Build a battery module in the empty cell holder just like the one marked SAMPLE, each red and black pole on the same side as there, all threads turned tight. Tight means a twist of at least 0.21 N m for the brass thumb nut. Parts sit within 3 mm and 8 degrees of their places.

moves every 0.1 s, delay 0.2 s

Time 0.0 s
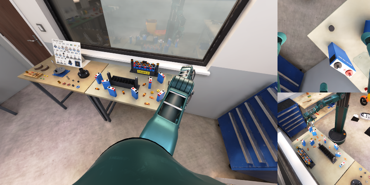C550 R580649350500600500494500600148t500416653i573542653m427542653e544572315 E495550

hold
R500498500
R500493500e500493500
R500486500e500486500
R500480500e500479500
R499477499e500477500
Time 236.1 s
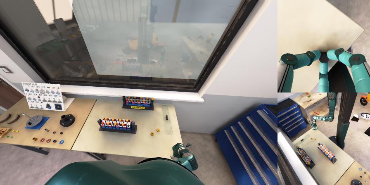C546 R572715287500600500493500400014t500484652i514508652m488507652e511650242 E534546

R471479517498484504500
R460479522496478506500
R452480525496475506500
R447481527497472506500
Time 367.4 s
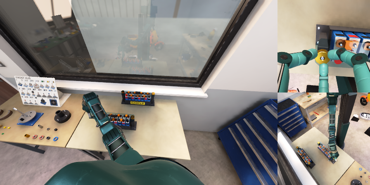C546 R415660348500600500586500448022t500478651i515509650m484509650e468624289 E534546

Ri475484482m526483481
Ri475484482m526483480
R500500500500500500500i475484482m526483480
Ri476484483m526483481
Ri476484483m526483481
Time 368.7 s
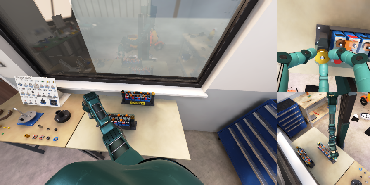C546 R415660348500600500586501450025t500475651i516509651m483510652e469624289 E534546

Ri499500499
Rt500500499
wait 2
Rm501499499
R499496501500502500500t500501500
R498491502500504500500i499499499
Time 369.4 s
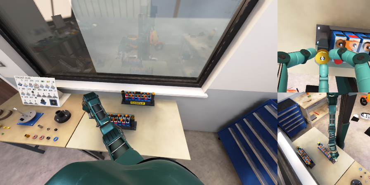C546 R416660348500600500586500449027t500475651i517510650m482510651e469624289 E534546

R499482501
R501474499500501499500t500497501i504502501m497502500
R503465496t500490501i512507502m489507501
R504461494t500483502i517510503m483510502
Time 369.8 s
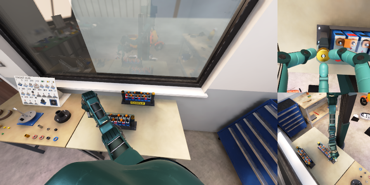C546 R415656348500600500584500446025t500476651i516510649m483510650e468622290 E534546

R506463493i516509502m484509502
R506467493
R505477495t500497500
R503486497
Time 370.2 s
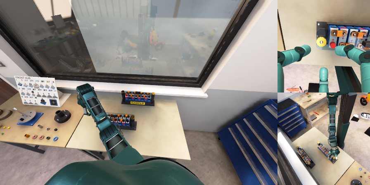C546 R417640346500600501584500446058t500461652i531518652m469518652e466619292 E534546

R501494499t500499500i502501500
R500498500
hold
hold
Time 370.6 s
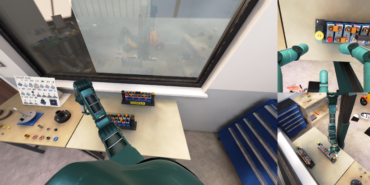C546 R418633344500600500584500446067t500458653i536521652m464521652e465616294 E534546

hold
hold
hold
hold
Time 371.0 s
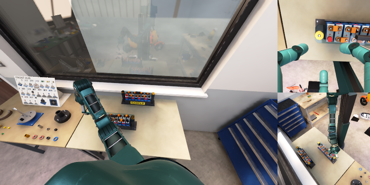C546 R418633344501600500584500446068t500458653i537521652m464521652e465616294 E534546

hold
hold
hold
hold
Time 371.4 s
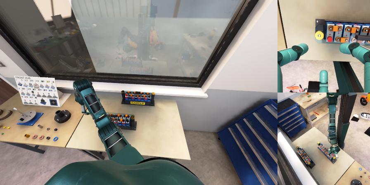C546 R418633344501600500584500446068t500458653i537521652m464521652e465616294 E534546

done
